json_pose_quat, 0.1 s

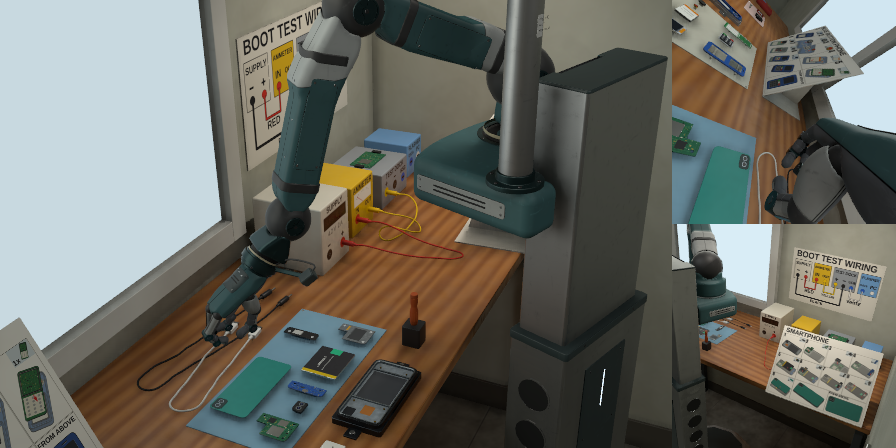R 259 511 933, 15 -2 -99, 19 98 1, 6, tips 18 32 107, 18 62 108, 6 44 74. Base. Camera -763 1199 1755, 66 -61 -45, -69 -72 -4
{"arm": {"position": [0.259, 0.511, 0.933], "rotation": [0.074, 0.098, 0.992, -0.001], "gripper": 0.006, "thumb": [0.018, 0.032, 0.107], "index": [0.018, 0.062, 0.108], "middle": [0.006, 0.044, 0.074]}, "base": [0.000, 0.000, 0.000]}

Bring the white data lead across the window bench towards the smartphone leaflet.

{"arm": {"position": [0.275, 0.558, 0.905], "rotation": [0.112, 0.049, 0.993, 0.009], "thumb": [0.017, 0.032, 0.106]}}
